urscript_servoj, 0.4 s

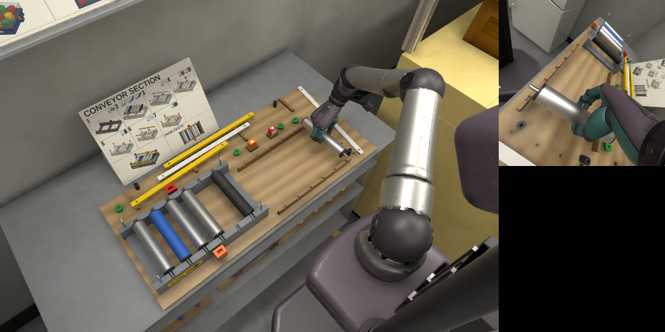R joints 54 77 30 58 -6 71 -128, 504 -291 88, 0 -8 -100, -1 100 -8, 34, tips 15 23 125, 24 71 126, 7 72 126, -10 43 56, -22 42 51. Torso joints 878. Base. Camera 8 420 1130, 44 -33 -83, -61 -79 -1
servoj([0.9507, 1.3460, 0.5274, 1.0037, -0.1051, 1.2404, -2.2424])
rq_move(165)
set_thumb([0.015, 0.023, 0.125])
set_index([0.024, 0.071, 0.126])
set_middle([0.007, 0.072, 0.126])
set_ring([-0.010, 0.043, 0.056])
set_little([-0.022, 0.042, 0.051])
set_torso([0.878])
set_base([0.000, 0.000, 0.0000])

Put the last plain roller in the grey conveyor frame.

servoj([0.9190, 1.1636, 0.5946, 1.3076, -0.0372, 1.1142, -2.1129])
rq_move(206)
set_thumb([0.017, 0.048, 0.118])
set_index([0.022, 0.058, 0.123])
set_middle([0.006, 0.060, 0.122])
set_ring([-0.011, 0.043, 0.056])
set_little([-0.021, 0.041, 0.051])
set_base([0.000, 0.000, 0.0001])
